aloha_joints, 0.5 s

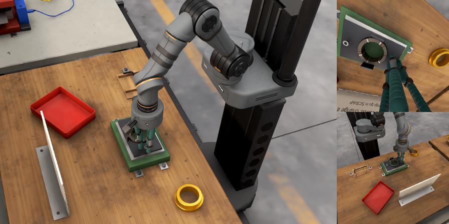R joints -51 37 29 116 -10 42 114, 481 202 70, 0 0 -100, -93 36 0, 20. Torso joints 781. Base. Camera 820 1041 1209, -30 -61 -73, -92 38 6
[-0.891, 0.651, 0.497, 2.021, -0.182, 0.726, 1.982, 0.16, 0.781, 0.000, 0.000, 0.000]

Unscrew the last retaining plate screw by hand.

[-0.888, 0.650, 0.498, 2.020, -0.180, 0.728, 1.981, 0.05, 0.781, 0.000, 0.000, 0.000]
